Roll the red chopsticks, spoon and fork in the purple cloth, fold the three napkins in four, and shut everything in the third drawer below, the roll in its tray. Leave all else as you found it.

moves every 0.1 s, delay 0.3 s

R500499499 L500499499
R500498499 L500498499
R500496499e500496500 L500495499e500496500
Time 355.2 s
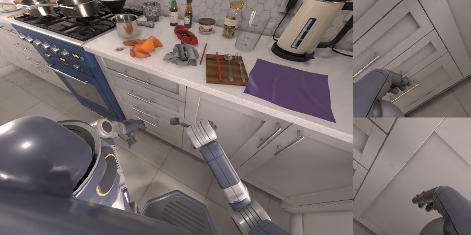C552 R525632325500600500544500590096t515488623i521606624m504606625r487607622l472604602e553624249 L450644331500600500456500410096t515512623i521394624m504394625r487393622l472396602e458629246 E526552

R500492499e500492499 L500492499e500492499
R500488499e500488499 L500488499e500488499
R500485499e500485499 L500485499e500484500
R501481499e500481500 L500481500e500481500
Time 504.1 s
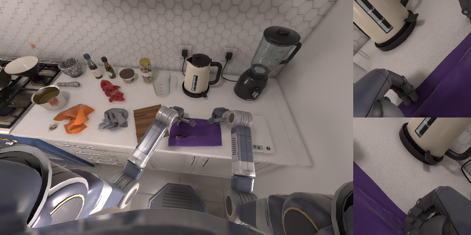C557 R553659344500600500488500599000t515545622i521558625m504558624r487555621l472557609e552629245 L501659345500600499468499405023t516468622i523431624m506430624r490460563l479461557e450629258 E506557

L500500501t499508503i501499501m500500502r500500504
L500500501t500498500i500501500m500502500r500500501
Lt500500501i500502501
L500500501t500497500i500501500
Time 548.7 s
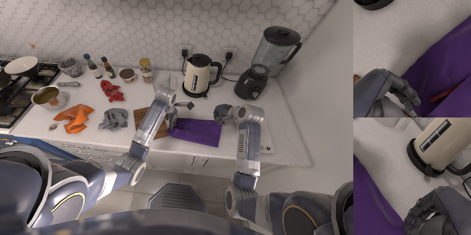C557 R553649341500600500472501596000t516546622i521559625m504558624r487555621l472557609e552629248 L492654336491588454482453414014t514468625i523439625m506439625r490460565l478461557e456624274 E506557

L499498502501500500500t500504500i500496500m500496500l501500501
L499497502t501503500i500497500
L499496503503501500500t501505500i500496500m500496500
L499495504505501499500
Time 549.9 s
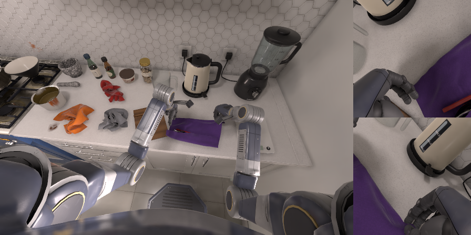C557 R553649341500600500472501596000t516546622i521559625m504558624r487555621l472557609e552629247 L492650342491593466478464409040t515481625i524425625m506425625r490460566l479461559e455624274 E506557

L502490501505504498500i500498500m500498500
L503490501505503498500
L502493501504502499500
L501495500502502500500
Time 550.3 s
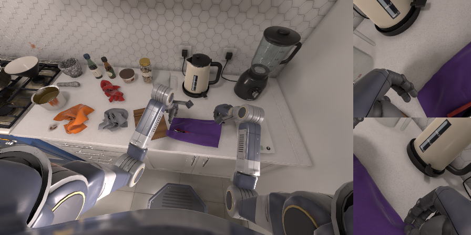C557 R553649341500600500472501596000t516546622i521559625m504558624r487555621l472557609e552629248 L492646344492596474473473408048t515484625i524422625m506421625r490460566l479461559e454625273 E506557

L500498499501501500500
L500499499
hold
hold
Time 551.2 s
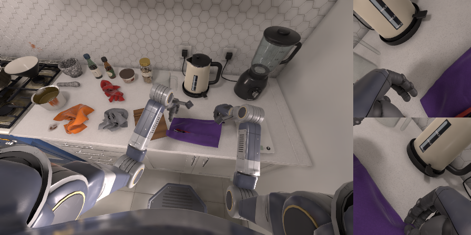C557 R553649341500600500472501596000t516546622i521559625m504558624r487555621l472557609e552629248 L494643345493598480469479407050t515485625i524421625m506421625r490460566l479461559e454625273 E506557

R499494493502500501500 L511500501499503500500t500501500i500499500m500499500
R498493493502500501500 L512500501499503500500
R499493493502500501500 L512500502499503500500
R499494493502500500500 L512499502499503500500
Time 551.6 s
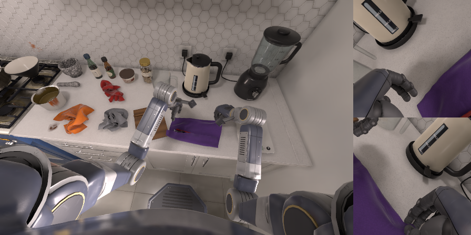C557 R553647339500600502472498596000t516546622i521559625m504558624r487555621l472557609e552629245 L498643346492597479466477409050t515485625i524421625m506421625r490460566l479461559e456624275 E506557

R499494493502500500500 L512499502499503500500
R498494493502500501500 L511500501499503500500
R499494493502500501500 L510499501
R499496495 L507500501500502500500
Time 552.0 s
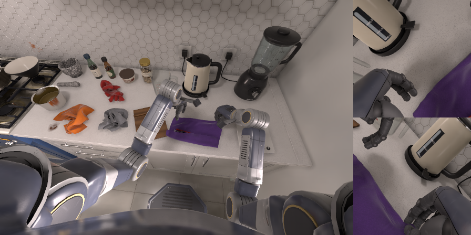C557 R553645337499600505472495596000t516546622i521559625m504558624r487555621l472557609e552629242 L503643347491597478462476411051t515486625i524420625m506420625r490460566l479461559e458622278 E506557

R499497497501500500500 L504499500
hold
L500500499
hold
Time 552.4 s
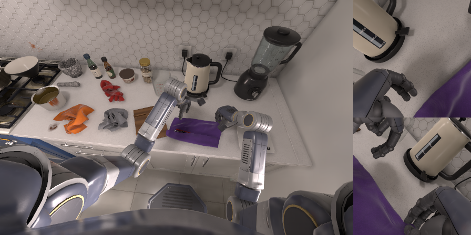C557 R552643335498600508472492596000t516546622i521559625m504558624r487555621l472557609e551629240 L507644348490597477459475413051t515486625i524420625m506420625r490460566l479461559e459621281 E506557

hold
L500500500499500500500
L502501500499499501500t500498500i500501500m500501500
L504503501498498501500t500499500
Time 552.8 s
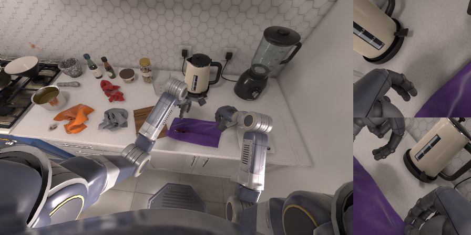C557 R552642335498600508472491596000t516546622i521559625m504558624r487555621l472557609e551629239 L508644348489597477458475413051t515486625i524420625m506420625r490460566l479461559e460620281 E506557

L506505501497498501500
L508506502497498502500i500501500m500501500
L508507503497497502500t500499500
L507507502497497501500t500495500i500502500m500503500r500500499l500500499
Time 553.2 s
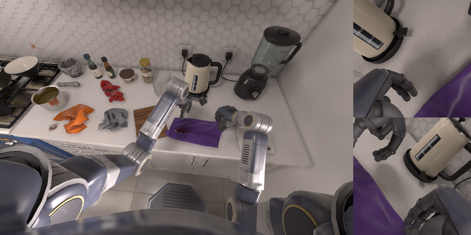C557 R552642335498600508472491596000t516546622i521559625m504558624r487555621l472557609e551629239 L509645348489596475460473413050t515485625i524421625m506420625r490460566l479461559e461620282 E506557

L506507501498498501500t500499500i500501500m500501500r500500499l500501500
L504508500499499501500r500499500
L502509499499499500500r500500501l500500501
L500510498
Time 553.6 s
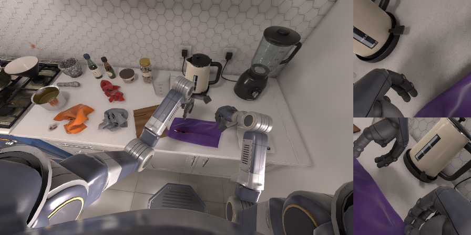C557 R552642335498600508472491596000t516546622i521559625m504558624r487555621l472557609e551629239 L512648349487594470464467413047t515484625i524422625m506422625r490460566l479461559e463617285 E506557

L499511497
L499510497
L499509497
L499507497
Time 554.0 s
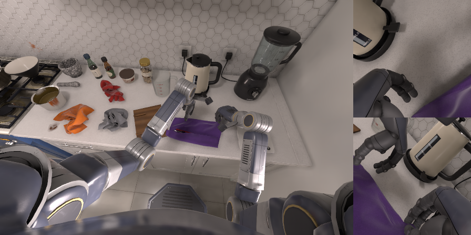C557 R552642334498600508472491596000t516546622i521559625m504558624r487555621l472557609e551629239 L514652349487594468465465413047t515484625i524422625m506422625r490460566l479461560e464617285 E506557

L500504498
L500501499
hold
hold
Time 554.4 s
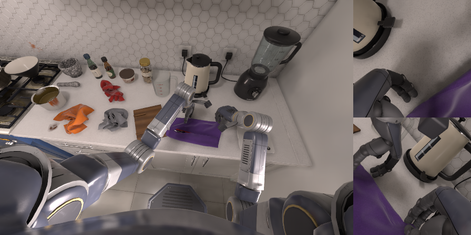C557 R552642334498600508472491596000t516546622i521559625m504558624r487555621l472557609e551629239 L513656349487594468465465413047t515484625i524422625m506422625r490460567l479461560e463618283 E506557

hold
Lt500497500i500503500m500503500
Lt501495500i500502500r500500499l500500499
L499500498t500498500i500502500m500502500l501500500
hold
Lt500498500i500503500m500502500
Lt500495499
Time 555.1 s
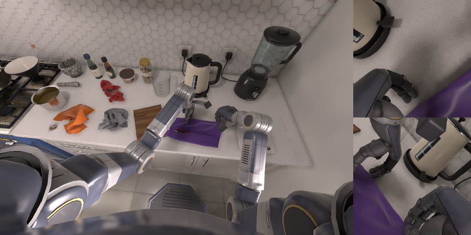C557 R552642335498600508472491596000t516546622i521559625m504558624r487555621l472557609e551629239 L514656349487594468465465413043t515482625i524424625m506424625r490460566l479461560e463618283 E506557

L499500498t500497500i500503500m500503500
L499500497t500497500
L499500497t500493499i500504499m500504499r500499498l500500498
L499500497t500499500i500501500m500501500r499500500l499500500
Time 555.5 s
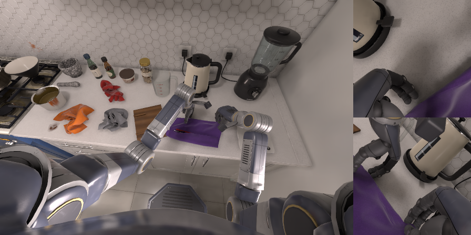C557 R552642335498600508472491596000t516546622i521559625m504558624r487555621l472557609e551629239 L513657348487594468465465413038t515479624i524427625m506426625r490460566l479461560e463618283 E506557

L499501497t500496499i500503499m500503499r500500499l500500499
L499501497t500500501i500501501m500502501r500500501l500500501
L499500497t500497500i500503500m500504500
L499500497i500503501m500504501
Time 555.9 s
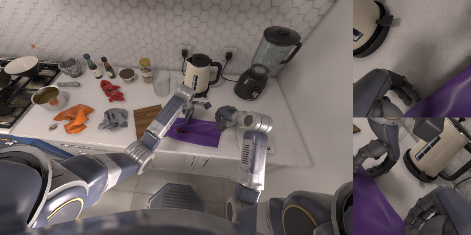C557 R552642334498600508472491596000t516546622i521559625m504558624r487555621l472557609e551629239 L513657348487594468465465413029t515474624i524430625m506430625r490460565l479461559e463619282 E506557

L499500497t500496500i500505500m500505500
L499500498i500505500m500505500
L499500498t500497501i500506500m500506500
L499500497t500497500i500505500
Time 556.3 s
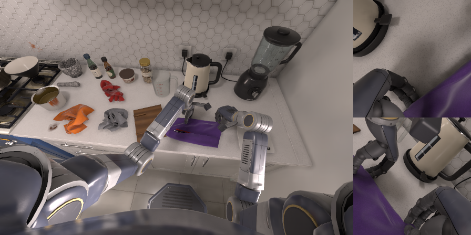C557 R552642334498600508472491596000t516546622i521559625m504558624r487555621l472557609e551629239 L513657347487594468465465413024t515472624i524432625m506433625r490460566l479461559e463619282 E506557

L499500497t500495500i500505500m500505500
L499500497t500498499i500501499m500501499
L499500497t500492498i499504499m500504498r500500499l500500499
L499501497t501486496i499507498m500507497r500500497l500500497
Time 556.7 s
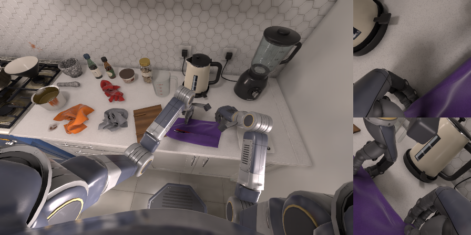C557 R552642335498600508472491596000t516546622i521559625m504558624r487555621l472557609e551629239 L513658346487594468465465413014t515468625i524439626m506440626r490460566l479461560e462620281 E506557

L499501498501500500500t501484495i499508498m499508497l501500497
L499500498r500500497
Lt501490496i499506498m500505498r500500497l501499498
Lm500505498l501499498
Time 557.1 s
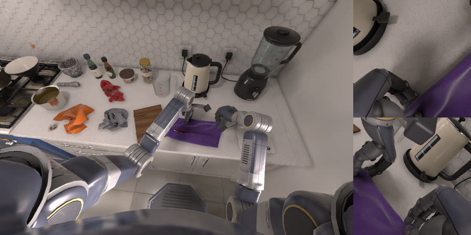C557 R552642335498600508472491596000t516546622i521559625m504558624r487555621l472557609e551629239 L513658345487594468465465413000t516458622i523445624m506446623r490460564l478461558e462620280 E506557

Lr500500497l500500498
Lt501489496i499506498l500500498
Lr500499497l500500498
Lm500506498l500499498
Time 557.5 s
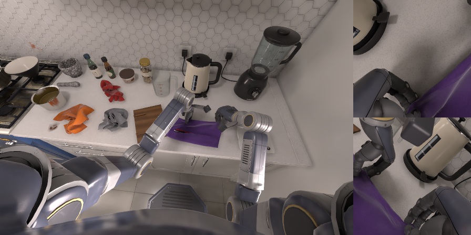C557 R552642335498600508472491596000t516546622i521559625m504558624r487555621l472557609e551629239 L513658345487594469465466413000t515458622i523446624m506446623r490460561l479460555e462621280 E506557

Lr500499498l500499498
Lr499499498
Li498506498l500499499
Lr499499499
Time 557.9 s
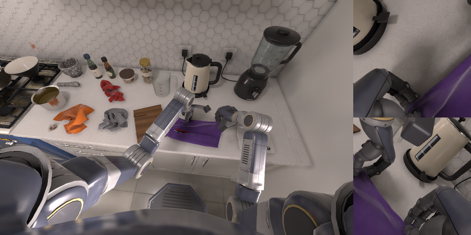C557 R552642335498600508472491596000t516546622i521559625m504558624r487555621l472557609e551629239 L513658345487594468465466413000t515458623i524446625m506447624r490459558l479460552e462620280 E506557

Lr500498499
Lt501488495i499507497
hold
R499499498 L499498498
R499499497 L498497497501500500500
R498499495501499500500 L498494496502501499500
R498499494 L497492495503501498500
R498499493 L497490494504501498500
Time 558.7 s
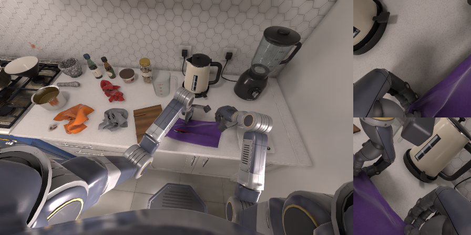C557 R552642334498600508472491596000t516546622i521559625m504558624r487555621l472557609e551629239 L513658345487594468465466413000t515458623i523446625m506447624r490457556l478458551e462621280 E506557

R498499493501500501500 L497490493504502499500
R498499493 L498490494504502499500
R498499492501500500500 L497491493504501498500
R498499491501500500500 L497491492505501497500
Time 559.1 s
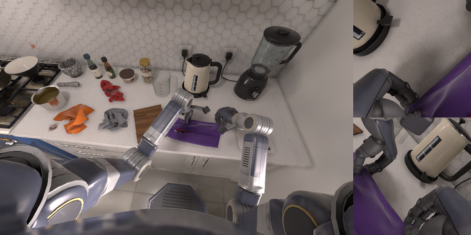C557 R551642332497600509471490595000t516546622i521559625m504558624r487555621l472557609e551629236 L512654343489596474463471411000t515458623i523446625m506447624r490457556l478458551e460623276 E506557

R498498489502500500500 L497493491505501498500
R498498488503500501500 L497493490505501498500
R498498488502500501500 L498493490506501497500
R499498488502500501500 L498494489506502497500
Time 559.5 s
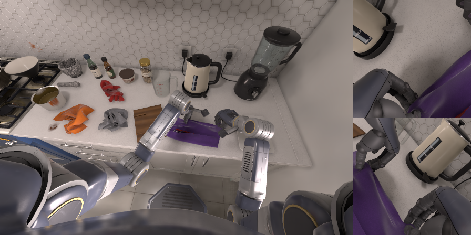C557 R551642329497599510471489595000t516546622i521559625m504558624r487555621l472557609e550629233 L511651341491597479461478411000t515458623i523446625m506447624r490457556l478458551e458624273 E506557

R499498489502500501500 L497495489506502497500
R498500488502500500500 L497495490506501498500
R498500488502500500500 L497495490506500498500
R497500488502500501500 L497497489506500497500
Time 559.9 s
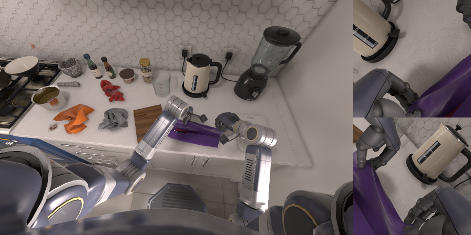C557 R550641325495599514472485595000t516546622i521559625m504558624r487555621l472557609e549629226 L510648337495599488458487410000t515458623i523447624m506447624r490457556l478458551e455627267 E506557

R498501489503500501500 L497499489506501497500
R498502488 L498500490505501497500
R498502488502500501500 L498500490506500497500
R497502489503500501500 L497500490506500497500
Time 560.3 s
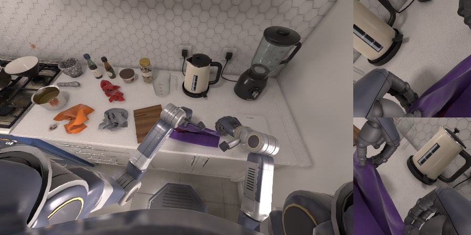C557 R549641320495598517472482594000t516546622i521559625m504558624r487555621l472557609e548627219 L509647334498600497457497410000t515458623i523447624m506447624r490457556l478458551e451628260 E506557

R498503489 L497500489506500497500
R497503488502500500500 L498500490505500498500
R498503489503500501500 L498501490505500498500
R497504490503500501500 L498501491505500498500
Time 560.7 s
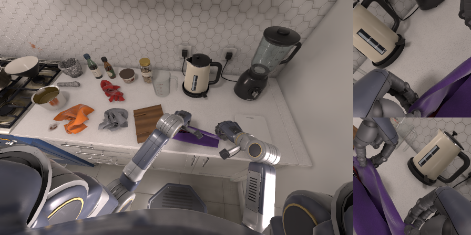C557 R549642316494598521472478593000t516546622i521559625m504558624r487555621l472557609e546625211 L508647330503600506457507410000t515458623i523447624m506447624r490457556l478458551e447629251 E506557

R498505490502500501500 L498501491504500498500
R497506490502500501500 L498502491504500498500
R498506490503500501500 L498502491504500498500
R498506490503500500500 L498502492503500498500
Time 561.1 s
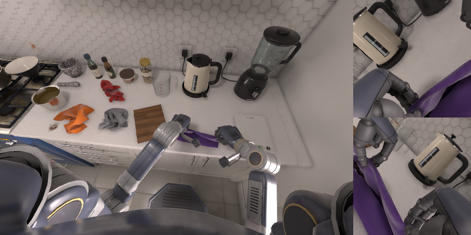C557 R548644312493597524472474593000t516546622i521559625m504558624r487555621l472557609e545621204 L508647326506599514457515411000t515458623i523447624m506447624r490457556l478458551e443629243 E506557

R498505491502500500500 L499502493503500498500
R498503493502500501500 L499501494503500499500
R499502495
L500500498
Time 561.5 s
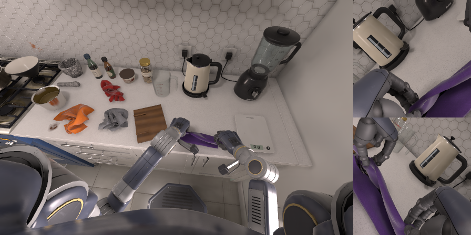C557 R547646308492596528473471592000t516546622i521559625m504558624r487555621l472557609e544617197 L507648323509598519458521412000t515458623i523447624m506447624r490457556l478458551e440628237 E506557

hold
hold
hold
hold
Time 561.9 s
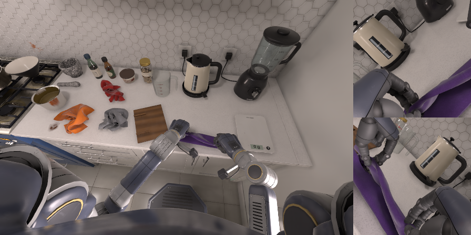C557 R546648306491595530473469591000t516546622i521559625m504558624r487555621l472557609e544615193 L507649322510597521458524412000t515458623i523447624m506447624r490457556l478458551e438628234 E506557

hold
Lt501490496i499505498m499505498r500500501
Lt501497499i499501500m500500499r500502503l501502502
Lt500505501i500496501m500495501r500503505l500501504
Lt500507502i500494501m500494502r500502509l500502505
Lt499508502m500494502r500501507
Lt500504501m500497501l500500502
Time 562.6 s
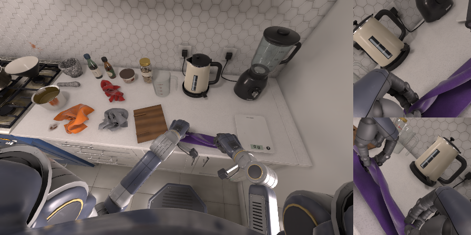C557 R546647306491595530473469591000t516546622i521559625m504558624r487555621l472557609e544615194 L507649322510597521458523412000t515458623i523446625m506447624r490458558l479460552e438628235 E506557

Lt500506500i500494500m500494500r500500502l501500502
L500499500t500505500r500500501
Ll500500502
Ll500500502
